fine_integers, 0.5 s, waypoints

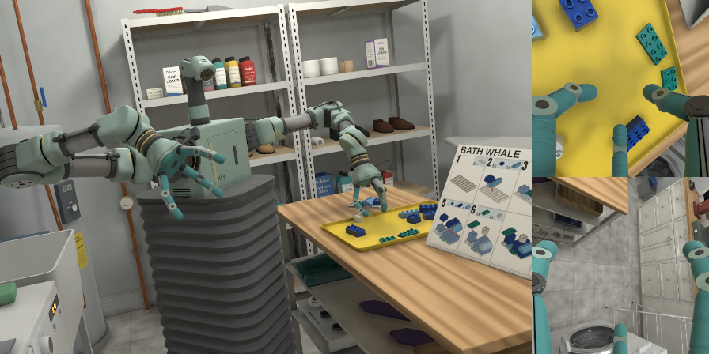R 339 -431 306, 78 1 -63, 29 -90 34, 142, tips 0 -82 147, 71 41 147, -71 41 147. L 504 218 69, 35 -27 -89, 71 -54 45, 59, tips 0 37 147, 33 -19 146, -32 -19 146. Base. Camera 943 -1198 501, -50 85 -19, 87 48 -13
33875,-43131,30623,26009,6172,12527,14210,0,-8181,14669,7070,4080,14674,-7070,4080,14674,50386,21835,6864,24322,11985,2783,5869,0,3727,14672,3269,-1908,14615,-3175,-1884,14628,0,0,0

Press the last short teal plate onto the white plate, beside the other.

33889,-43223,30579,25996,6176,12556,14210,0,-8180,14669,7068,4079,14675,-7068,4079,14675,57042,9064,6113,25508,7847,1871,5883,0,3736,14669,3280,-1902,14622,-3180,-1898,14621,-5,9,-2
